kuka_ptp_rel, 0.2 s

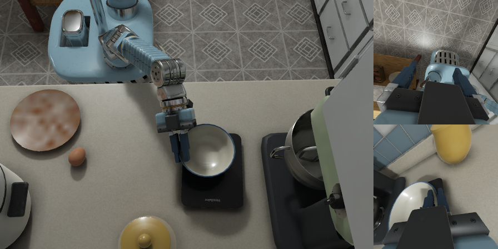R joints 62 16 22 31 -49 61 47, 303 -834 1012, 14 -87 -47, -95 2 -32, 13. L joints -40 14 -21 58 -16 115 13, 425 202 945, 0 0 -100, 0 -100 0, 94. Torso joints 236. Camera 263 -1136 1887, 6 41 -91, 100 -5 4

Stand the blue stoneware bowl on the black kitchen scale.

R: PTP_REL {A1 -0.61, A2 0.99, A3 -0.90, A4 -0.10, A5 -1.10, A6 0.00, A7 1.48}
R: GRIP(0.0)
L: PTP_REL {A1 0.00, A2 -0.05, A3 0.00, A4 0.05, A5 -0.01, A6 -0.02, A7 0.00}
